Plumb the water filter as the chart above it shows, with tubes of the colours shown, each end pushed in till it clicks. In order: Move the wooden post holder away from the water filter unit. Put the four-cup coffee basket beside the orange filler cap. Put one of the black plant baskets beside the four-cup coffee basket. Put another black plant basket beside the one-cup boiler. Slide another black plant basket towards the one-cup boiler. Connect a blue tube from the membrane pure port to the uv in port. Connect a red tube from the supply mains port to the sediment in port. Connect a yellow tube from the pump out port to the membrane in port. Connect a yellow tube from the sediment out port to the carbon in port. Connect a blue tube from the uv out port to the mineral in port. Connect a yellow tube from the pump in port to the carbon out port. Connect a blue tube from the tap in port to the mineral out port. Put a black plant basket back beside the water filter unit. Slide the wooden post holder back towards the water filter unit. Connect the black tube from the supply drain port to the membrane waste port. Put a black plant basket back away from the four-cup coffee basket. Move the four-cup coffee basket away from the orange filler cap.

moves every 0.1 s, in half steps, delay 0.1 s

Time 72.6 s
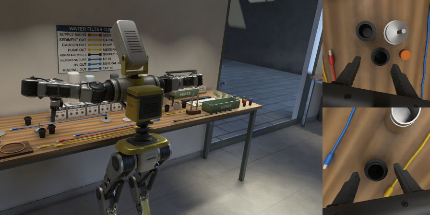C518 R524669779503599517599500484068e566600714 L350659642484599494464500593060e353592574

R499512503
hold
hold
R500498500501500502497
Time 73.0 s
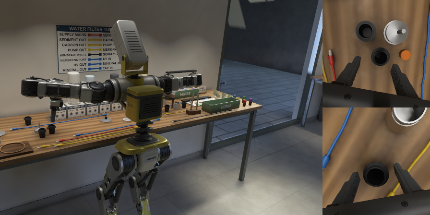C518 R525673780503599517599500484068e565601715 L350659642484599494464500593060e353592574

hold
R500500500500500500497
hold
R500500500500500500497
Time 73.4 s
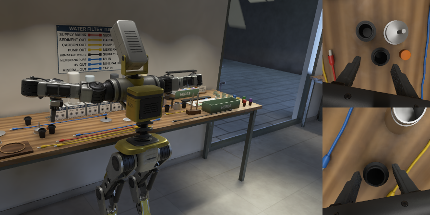C518 R525673780502599517599500484062e566601715 L350659642484599494464500593060e353592574

hold
R500500500500500500497
hold
R500500500500500500497
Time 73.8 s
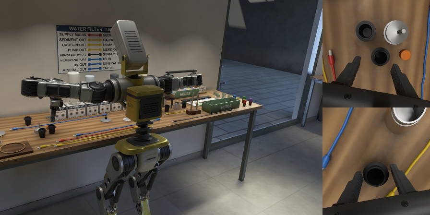C518 R525673780502599517599500484056e566601715 L350659642484599494464500593060e353592574

hold
R500500500500500500497
hold
R500500500500500500497
